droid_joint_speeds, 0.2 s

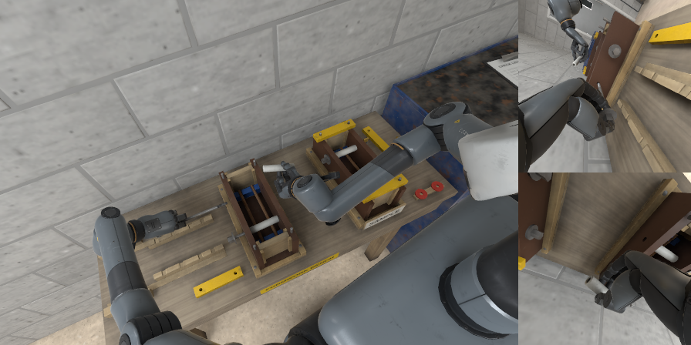R joints 48 48 -89 117 1 -75 -60, 538 -96 187, 97 -21 -14, -9 24 -97, 16, tips 17 28 123, 25 60 125, 6 61 124, -14 42 56. L joints 35 38 -21 51 103 -78 -127, 621 272 96, 41 -33 -85, 31 93 -21, 17, tips 17 -28 123, 25 -61 124, 6 -61 125, -14 -43 56. Torso joints 824. Base. Camera 99 185 931, 52 -23 -82, -53 -84 -10

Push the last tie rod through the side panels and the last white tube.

[-0.14, -0.17, 0.40, 0.00, 0.29, 0.00, 0.53, 0.99, 0.000, 0.000, 0.000, 0.000, 0.000, 0.000, 0.000, 0.000, 0.000, 0.000, 0.000, 0.000, 0.00, 0.00, 0.00, 0.00, 0.00, 0.00, 0.00, 0.98, 0.000, 0.000, 0.000, 0.000, 0.000, 0.000, 0.000, 0.000, 0.000, 0.000, 0.000, 0.000, 0.000, 0.000, 0.000, 0.00]
